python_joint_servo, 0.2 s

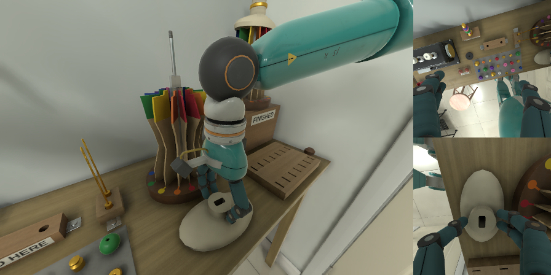R joints 80 51 -84 117 -106 76 -108, 363 -116 814, 0 0 -100, 97 24 0, 51, tips 0 -34 146, 12 33 146, -12 34 147. L joints 93 97 -54 121 -64 102 -39, 340 322 1127, 1 0 -100, 0 -100 0, 126, tips 0 75 145, 12 -74 147, -12 -74 147. Torso joints 473. Base. Head -19 27. Camera 194 -30 1054, 84 -29 -45, -32 -95 0
right.servo_j([1.394, 0.887, -1.469, 2.049, -1.853, 1.327, -1.891])
right.gripper.move(0.051)
right.move_thumb(0.000, -0.034, 0.146)
right.move_index(0.012, 0.033, 0.146)
right.move_middle(-0.012, 0.034, 0.147)
left.servo_j([1.631, 1.699, -0.943, 2.111, -1.109, 1.781, -0.682])
left.gripper.move(0.126)
left.move_thumb(0.000, 0.075, 0.145)
left.move_index(0.012, -0.074, 0.147)
left.move_middle(-0.012, -0.074, 0.147)
torso.move(0.473)
base.move(0.000, 0.000, 0.000)
head.move(-0.330, 0.471)

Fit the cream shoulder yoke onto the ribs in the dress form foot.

right.gripper.move(0.041)
right.move_thumb(0.000, -0.029, 0.146)
right.move_index(0.012, 0.028, 0.146)
right.move_middle(-0.012, 0.029, 0.147)
head.move(-0.329, 0.469)
